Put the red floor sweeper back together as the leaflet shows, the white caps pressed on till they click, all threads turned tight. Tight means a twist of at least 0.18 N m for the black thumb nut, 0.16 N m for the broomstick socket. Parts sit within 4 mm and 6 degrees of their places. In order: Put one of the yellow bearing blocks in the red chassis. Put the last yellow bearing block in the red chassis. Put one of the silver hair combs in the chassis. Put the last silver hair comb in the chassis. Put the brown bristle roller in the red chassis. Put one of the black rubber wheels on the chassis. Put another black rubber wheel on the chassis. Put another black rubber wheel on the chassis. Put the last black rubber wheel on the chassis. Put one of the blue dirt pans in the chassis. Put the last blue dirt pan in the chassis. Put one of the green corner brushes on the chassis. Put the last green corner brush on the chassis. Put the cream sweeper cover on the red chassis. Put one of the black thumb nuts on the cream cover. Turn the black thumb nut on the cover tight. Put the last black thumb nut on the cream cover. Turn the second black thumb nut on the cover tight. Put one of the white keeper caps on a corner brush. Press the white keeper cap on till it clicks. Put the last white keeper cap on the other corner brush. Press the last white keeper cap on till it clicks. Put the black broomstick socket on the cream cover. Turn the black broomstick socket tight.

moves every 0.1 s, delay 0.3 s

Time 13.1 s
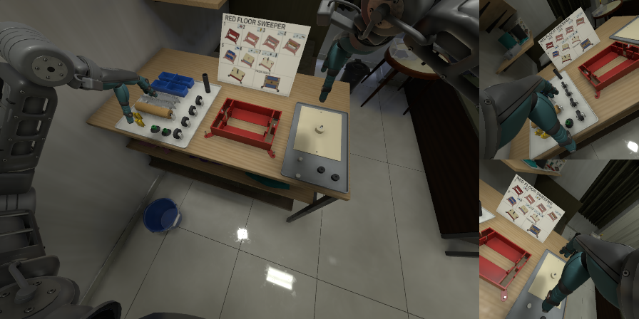C561 R553564342500600501531499595096t515488623i521606624m504606625r487607622e597539246 L424588345500600499470499405096t515512623i521394624m504394625r487393622e366592268 E519561

hold
Lm500502500
Li498500500m500519499r500511501
Li496500500m500544485r500542494
Li495500500m502555462r502563467
Lm502540457r503550448
Li498500500m502517470r502522457
Lr501502478
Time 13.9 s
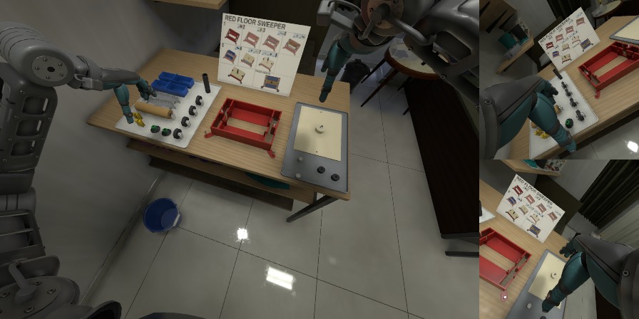C561 R553564342500600501531499595096t515488623i521606624m504606625r487607622e597539246 L424588345500600499470499405080t515512623i517394624m504440608r488439613e366592268 E519561

Lm500501494r500500492
Lt500499500i500501500m500500495r500500496
R505502495500501500500 L497503503500497501500t500488501i500511501r500500498
R513505486500502500500 L492508507499491501500t500485501i500513501
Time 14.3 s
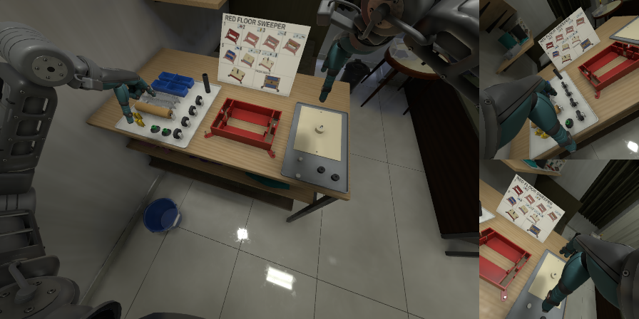C561 R553564342500600501531499595096t515488623i521606624m504606625r487607622e597539246 L424588345500600499470499405071t515512623i515395624m506457578r490460568e366592268 E519561

R523510476500503500500 L485514512499484502500t500485501i500515501
R531513467500504500500 L480519516498479503500t500487500i500514500
R538516460499505500500 L476522520498475505500t500486500i500513500
R542517456499505500500 L473525523498472505500t500497500i500501500
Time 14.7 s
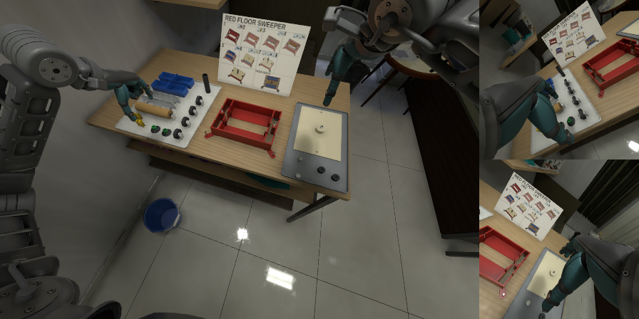C561 R557566337500600501533499594096t515488623i521606624m504606625r487607622e602540242 L420591347499600498481498402050t515498624i515409625m506457574r490460566e365592267 E519561

R543518455499505500500 L472526524498470505500t500489499i500509499m500500499r500500499
R543518455500505500500 L471527524498470505500t500497500i500505500m500499500r501500500
R543518455499506500500 L471526524498470505500t500497500r500500501
R543518455499506500500 L471526524498470506500t500493499i500508499r500500499
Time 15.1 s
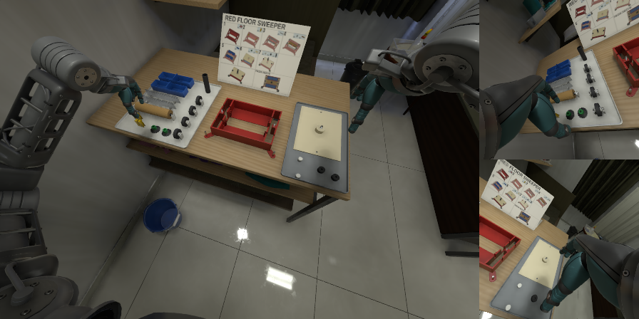C561 R574573319500600501540499592096t515488623i521606624m504606625r487607622e618546225 L409601356494600493520494402034t515487624i515419625m506457574r490460566e367592270 E519561

R543518455499506500500 L471526524498470506500t501481497i502519497m500500497r500500497
R543518454499505500500 L471527524498470506500t500501500i500498500m500501500r499500500
R543518454499505500500 L471528524498470505500i499491501r500500501
R543518455499505500500 L471529525498470505500m500500502r500500502
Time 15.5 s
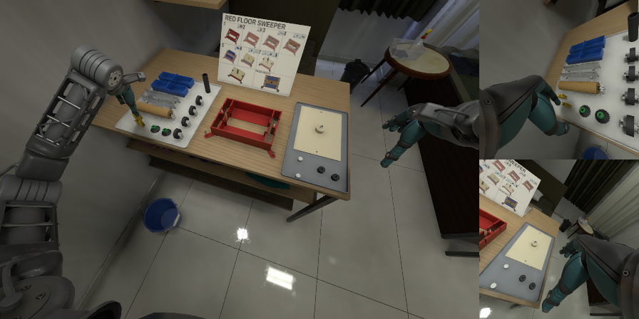C561 R592581301500600501547499588096t515488623i521606624m504606625r487607622e628554203 L397612365491599486559494420016t515476623i516433624m506456573r490460565e375596277 E519561

R540517457500506500500 L472531524499472505500
R537515461500505500500 L475532522499474505500
R530512468499504500500 L481530515499481504500
R523509477499503500500 L489526509499489503500
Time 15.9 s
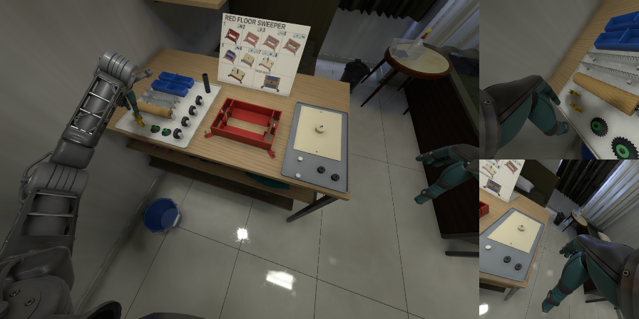C561 R611589280500600501555499584096t515488623i521606624m504606625r487607622e630563180 L384625376492597479589497455028t515483624i515424625m506456574r490460566e387598287 E519561

R513506486 L495518505500495502500
R505503494 L498509502
R501500499
hold
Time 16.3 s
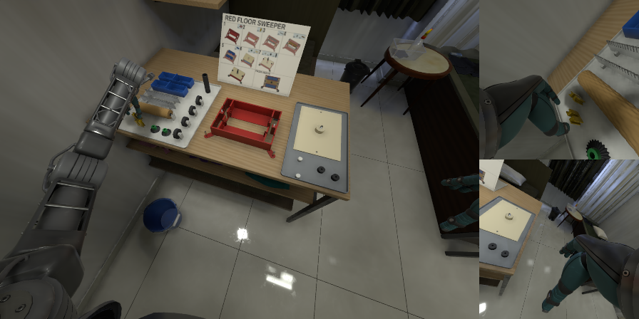C561 R619592272500600500558500582096t515488623i521606624m504606625r487607622e628568167 L380634379492597476595500469028t515483624i515424625m506456574r490460566e395598292 E519561

hold
R500500500
L501501500
L501504499
L502508498
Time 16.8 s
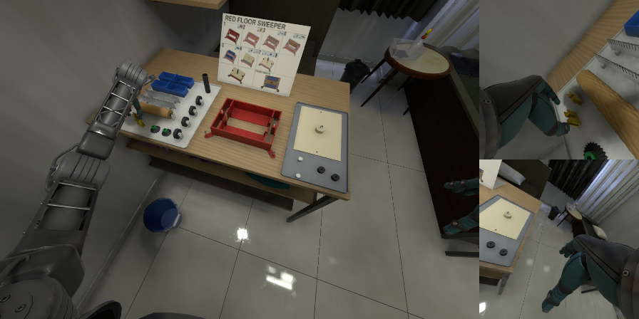C561 R620592272500600500557500582096t515488623i521606624m504606625r487607622e628568166 L380635379492597477595500469028t515483624i515424625m506456574r490460566e395599292 E519561

L502512498500500499500
L502513499
L501511500
L501508500
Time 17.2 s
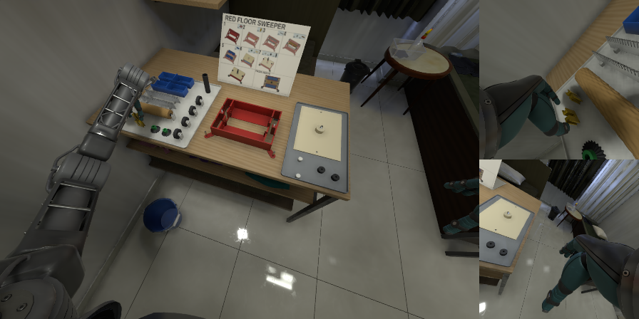C561 R620593272500600500557500582096t515488623i521606624m504606625r487607622e628568166 L381637378492597477595500469028t515483624i515424625m506456574r490460566e395600291 E519561

L500504500
hold
hold
Lt500495500i500504500
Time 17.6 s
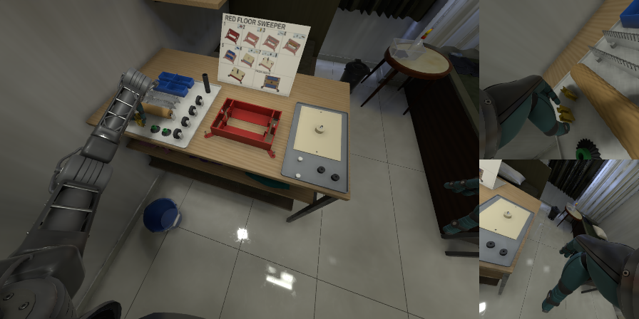C561 R620592272500600500557500582096t515488623i521606624m504606625r487607622e628568166 L381641378493597477595500469028t515483624i515424625m506456574r490460566e395601291 E519561

hold
Lt500495500i500504500
Lt500496500i500504500
Lt500497500i500504500
Lt500497500i500504500
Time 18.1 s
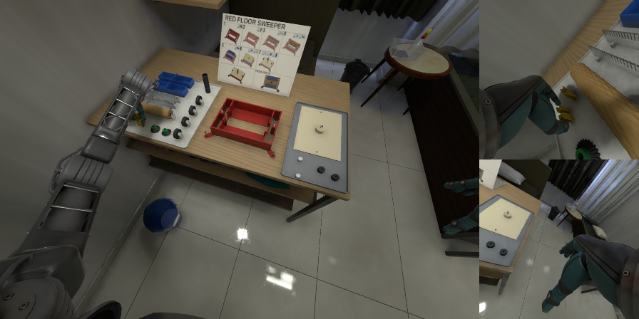C561 R620592272500600500557500582096t515488623i521606624m504606625r487607622e628568166 L381641378493597477595500469022t515479624i515427625m506456574r490460566e395601291 E519561

Lt500497500i500504500
Lt500496500i500504500
Lt499500500i499500500
Lt500496499i500504499m500500499r500500499
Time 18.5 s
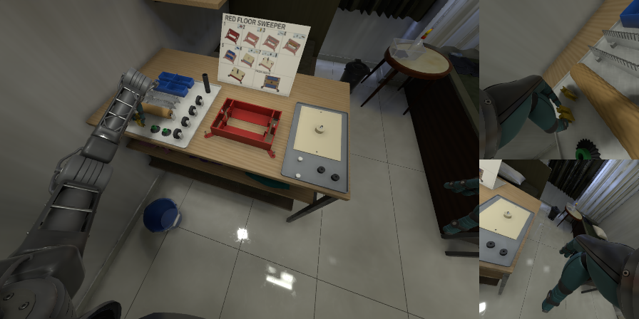C561 R620592272500600500557500582096t515488623i521606624m504606625r487607622e628568166 L381641378493597477595500469016t515475624i515431625m506456574r490460566e395601291 E519561

Lt501493498i501507498m500500497r500500497
Li501508498
Lt501492498i501508498m500500497r500500497
Lt500495499i501506499m500500497r500500497
Lm500500497r500500497
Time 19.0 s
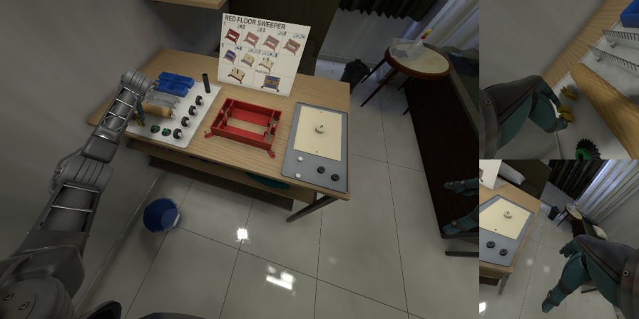C561 R620592272500600500557500582096t515488623i521606624m504606625r487607622e628568166 L381641378493597477595500469014t515474624i515432625m506456572r490460564e395601291 E519561

Lm500500497r500500497
Li500506499m500500497r500499498
L501498500
L502489500500501500500
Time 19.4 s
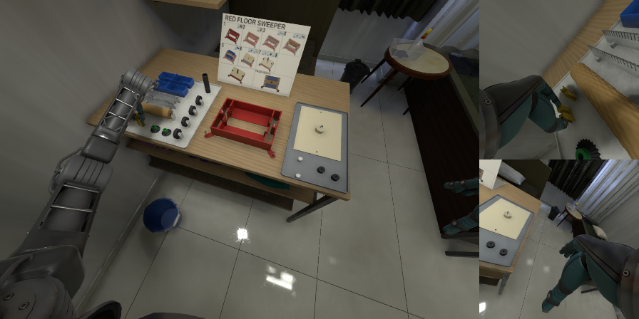C561 R620592272500600500557500582096t515488623i521606624m504606625r487607622e628568166 L381641378493597477595500469015t515474624i516432625m506456568r490460560e395601291 E519561

L508480501500504500500m500499499r500499499
L522476502500510500500
L537477502500516500500e498498500
L550481502499522500500
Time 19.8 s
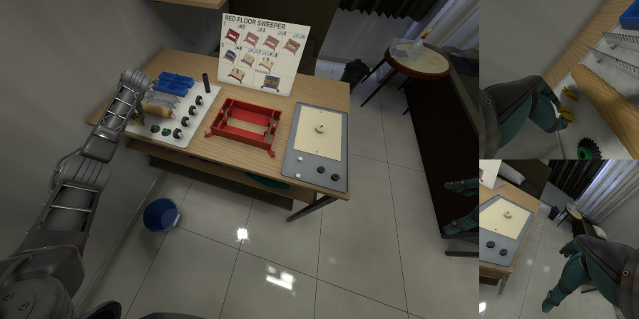C561 R620592272500600500557500582096t515488623i521606624m504606625r487607622e628568166 L382637379492597477594500467015t515474624i515432625m506456566r490459559e395600291 E519561

L556485503499525500500
L560489504500526500500
L560490503500526500500
L559490503500526500500
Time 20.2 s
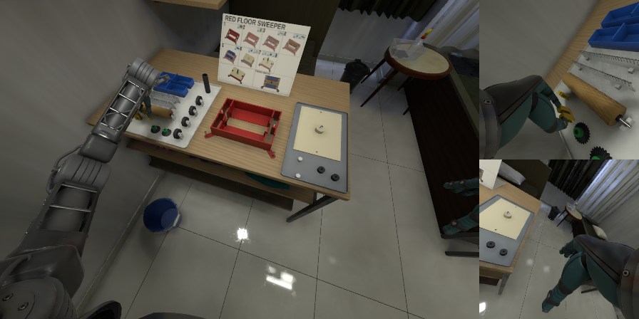C561 R619589271500600500558500581096t515488623i521606624m504606625r487607622e627564166 L401625381486597480581500441015t515474624i515432625m506455566r490458558e395597293 E519561

L558490503500526500500e512499507
L559490504500526499500
L559490504500525499500
L559490503500525499500
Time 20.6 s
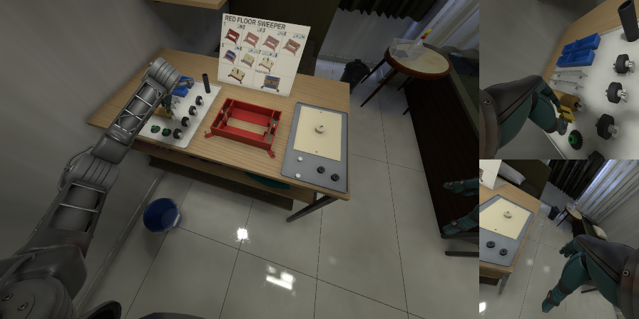C561 R619589271500600500558500581096t515488623i521606624m504606625r487607622e627564166 L428620383478597488549500413015t515474624i515432625m506455566r490458558e400598294 E519561

L559490503500526500500
L558490503500526500500
L557491503500526500500
L557493503500526499500
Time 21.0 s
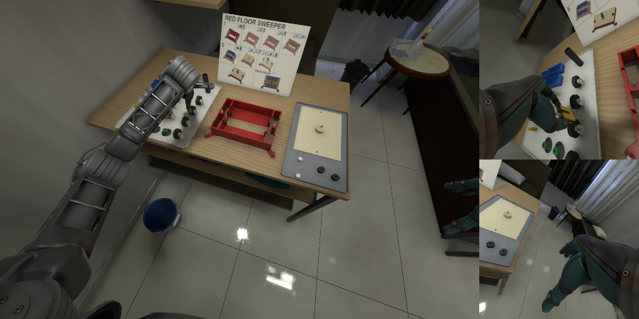C561 R620592272500600500557500582096t515488623i521606624m504606625r487607622e628568166 L452620384475597496515500401015t515474624i515432625m506455566r490458558e408602296 E519561

L555498503500525499500e522495507
L548509503500521500500
L537518502500516500500t499493499i501508498m500500499
L522522501500510499500t500492499i502509498m500500498r500499499
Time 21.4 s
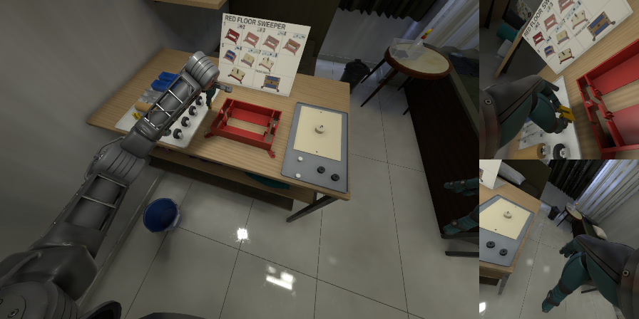C561 R620593272500600500557500582096t515488623i521606624m504606625r487607622e628568166 L472617386476597504483500401015t515474624i515432625m506455566r490458558e418600299 E519561

L508520500500505499500t500493499i501507499
L501512500t501494499i501505499
Lm500500501
Lr500501500
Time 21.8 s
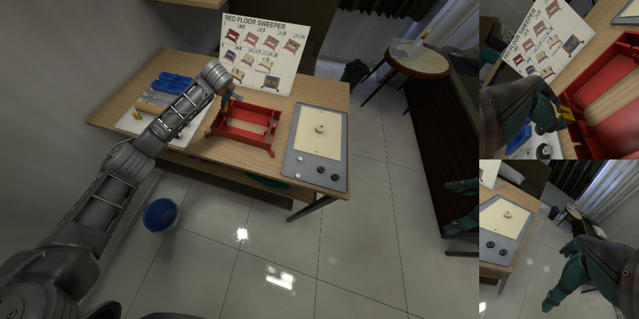C561 R620592272500600500557500582096t515488623i521606624m504606625r487607622e628568166 L483625387477597507467499406015t515474624i516433625m506455564r490457557e422602299 E519561

Lt500494499
hold
L500501501501499500500
L500502501501498500500
L500503500
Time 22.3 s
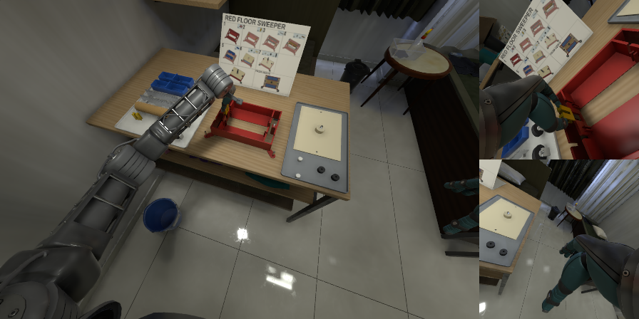C561 R620592272500600500557500582096t515488623i521606624m504606625r487607622e628568166 L483626387477597508467500406015t515474624i516432625m506455565r490458557e422602299 E519561

L500503500
L500503500
L500503500
L500504500
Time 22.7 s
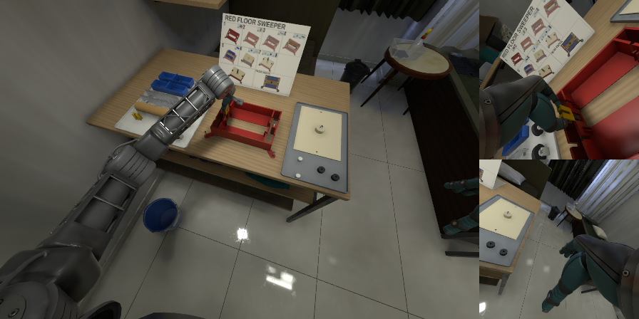C561 R620592272500600500557500582096t515488623i521606624m504606625r487607622e628568166 L483627387477597508469500405015t515474624i516432625m506455565r490458557e422603299 E519561

L500504500
L500505500
L500506500
L500506500
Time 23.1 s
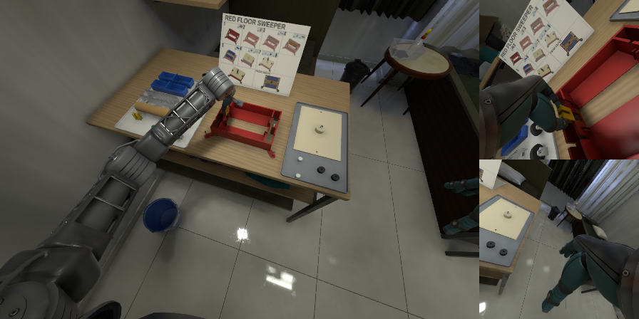C561 R620592272500600500557500582096t515488623i521606624m504606625r487607622e628568166 L483628387477597508469500405015t515474624i516432625m506455565r490458557e422604298 E519561

L500506500
L500506500t501494499r500500501
L500506500
L500505500
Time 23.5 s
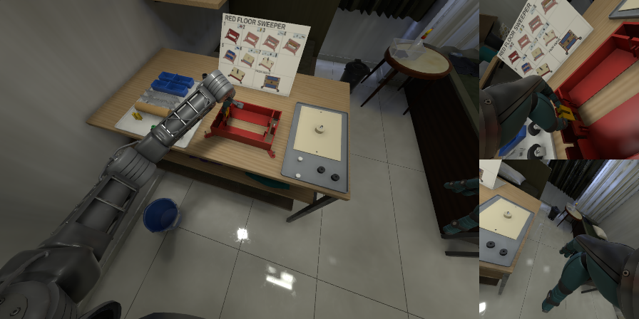C561 R620592272500600500557500582096t515488623i521606624m504606625r487607622e628568166 L483631387477597508469500405015t515474624i516432625m506455565r490458557e422604298 E519561

L500505500
L500504500
L500503500
hold
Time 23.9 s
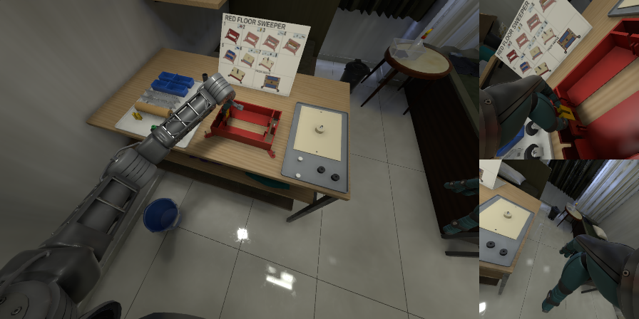C561 R620592272500600500557500582096t515488623i521606624m504606625r487607622e628568166 L483633387477597508469500405015t515474624i516432625m506455565r490458558e422605298 E519561

hold
Lt501495499
Lt501497499i500503499
Lt500501500i500499500
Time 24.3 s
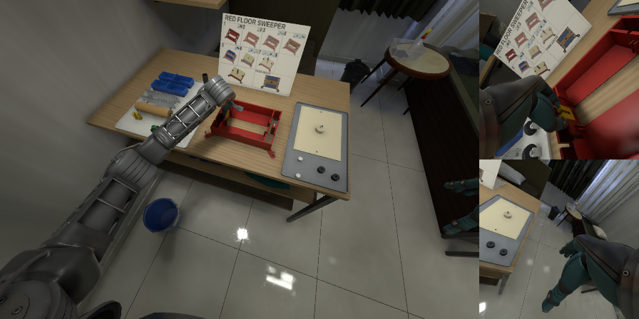C561 R620592272500600500557500582096t515488623i521606624m504606625r487607622e628568166 L483634387477597508469500405015t515474624i516432625m506455565r490458558e422606297 E519561

Lt500502500i500498500
Lt499504500i500496500
Lt500504500
Lm500501502r500501502
Lm500501505r500501505
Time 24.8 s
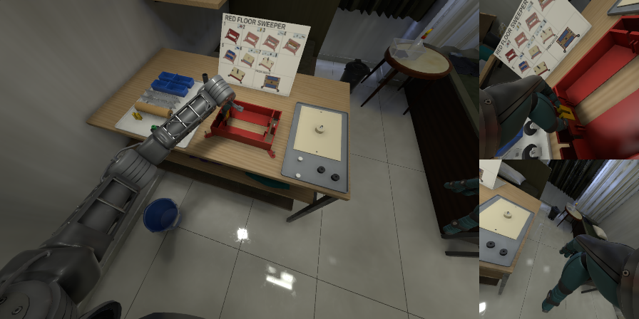C561 R620592272500600500557500582096t515488623i521606624m504606625r487607622e628568166 L483634387477597508469500405018t515476624i515431625m506455565r490458558e422606297 E519561

Lt500501500i500499500m500500506r500501505
L499493500500499500500t500504500i500496500m500500506r500501505
L497481500m500500504
L484473501501493499500m500500503
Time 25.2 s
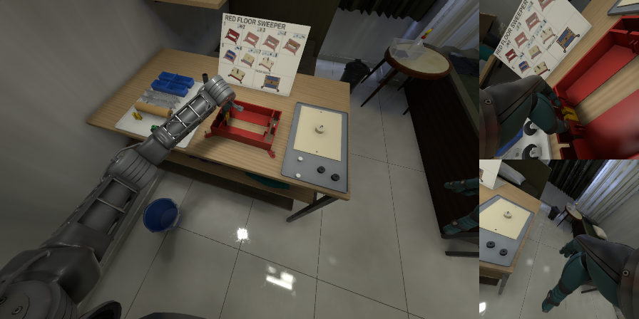C561 R620592272500600500557500582096t515488623i521606624m504606625r487607622e628568166 L483634387477597508469500405022t515479624i515428625m506456569r490459562e422606297 E519561

L464474502502483497500r500500501
L445483502502475496500m500500501e473496497
L436493502502471496500
L432499503502470496500
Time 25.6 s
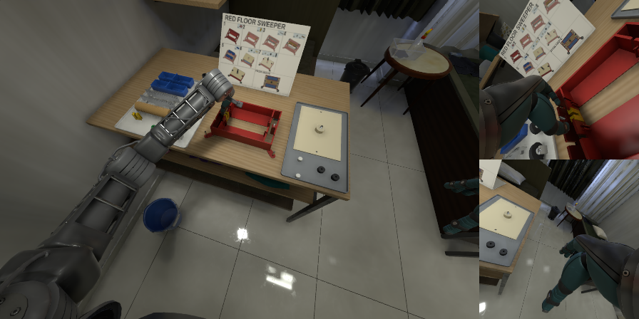C561 R620592272500600500557500582096t515488623i521606624m504606625r487607622e628568166 L479626387477597507476502403027t515482624i515424625m506456574r490460565e419604298 E519561

L433502502502470496500
L432503502502469496500
L432504502502469496500
L432503503502469496500e481497494
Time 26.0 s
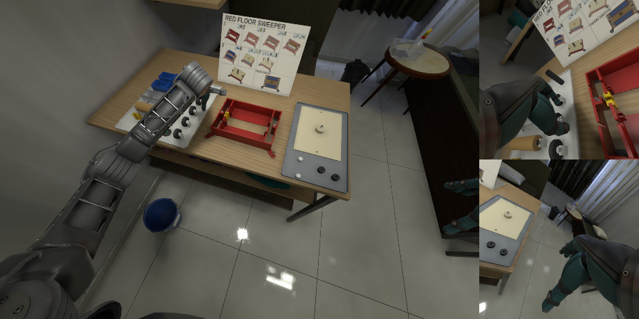C561 R620593272500600500557500582096t515488623i521606624m504606625r487607622e628568166 L449624388482598501522505403028t515483624i515424625m506456574r490460566e407604295 E519561

L432503503502469496500e483495495
L431502503503469496500e486495496
L432503502503469496500e489494497
L432504502503469496500e492492500
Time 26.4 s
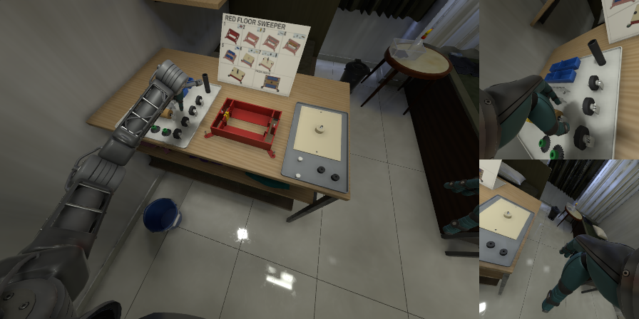C561 R620593272500600500557500582096t515488623i521606624m504606625r487607622e628568166 L421625388489599498562505422028t515483624i515424625m506456574r490460566e399603292 E519561

L432504502502469497500e496489503
L435507502502471497500
L442510502502474497500
L457515501502481498500
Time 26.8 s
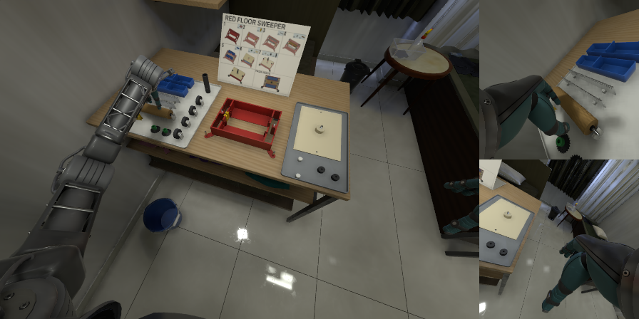C561 R620593272500600500557500582096t515488623i521606624m504606625r487607622e628568166 L397627388495600498588503452028t515483624i515424625m506456574r490460566e395600291 E519561

L474519501502488499500
L489516500
L497508500500498500500
hold
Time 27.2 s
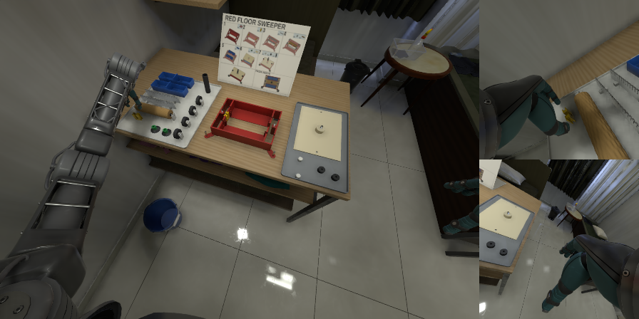C561 R620593272500600500557500582096t515488623i521606624m504606625r487607622e628568166 L376631389500600500599500483028t515483624i515424625m506456574r490460566e397597293 E519561

hold
hold
hold
L501504500
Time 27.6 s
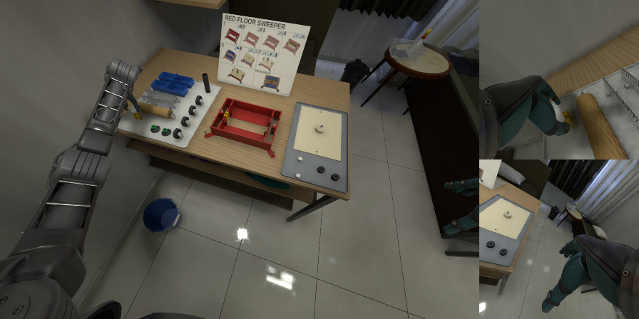C561 R620592272500600500557500582096t515488623i521606624m504606625r487607622e628568166 L374635389500600500599500486028t515483624i515424625m506456574r490460566e397597294 E519561

L501508499500501500500
L501512499
L500513499
L500511500
L501508500
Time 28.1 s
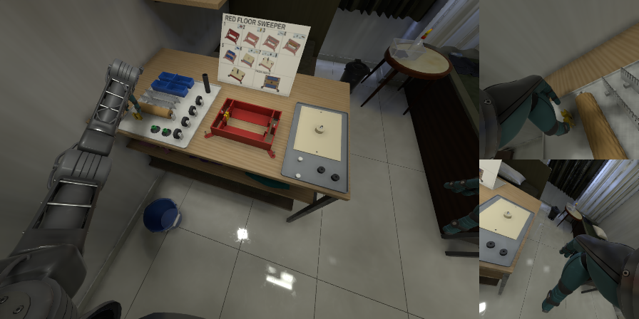C561 R620592272500600500557500582096t515488623i521606624m504606625r487607622e628568166 L374637388500600500599500486028t515483624i515424625m506456574r490460566e397599293 E519561

hold
hold
L499500500
Lt500495500i500504500
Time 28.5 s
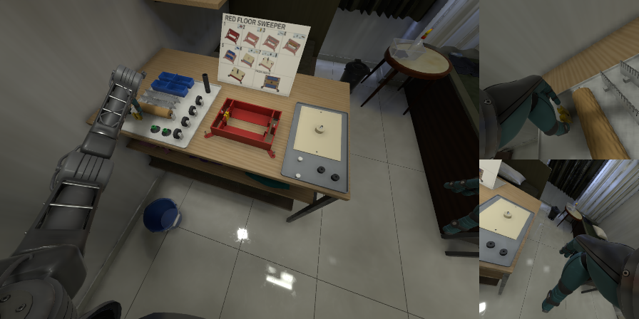C561 R620593272500600500557500582096t515488623i521606624m504606625r487607622e628568166 L374641388500600500599500485028t515483624i515424625m506456574r490460566e398600293 E519561

hold
Lt500495500i500504500
Lt500496500i500504500
Lt500496500i500504500
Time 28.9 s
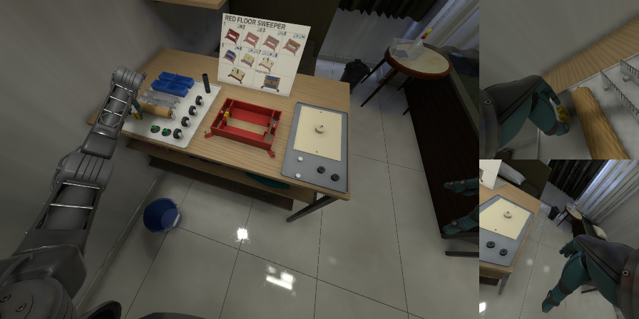C561 R620593272500600500557500582096t515488623i521606624m504606625r487607622e628568166 L374641388500600500599500485024t515480624i515426625m506456574r490460566e397600293 E519561

Lt500496500i500504500
Lt500496500i500504500
Lt499500500i500502500
Lt500495499i500505499m500500499
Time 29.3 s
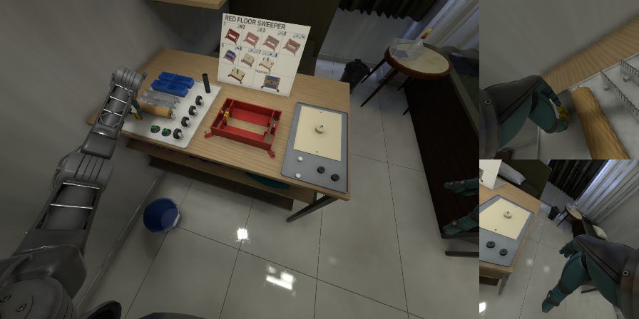C561 R620593272500600500557500582096t515488623i521606624m504606625r487607622e628568166 L374641388500600500599500485017t515475625i515431625m506456574r490460566e397600293 E519561

Lt501490497i501510497m500500497r500500497
Lt502485496i502513496
Lm500500497r500500497
Li501513497m500500497r500500497
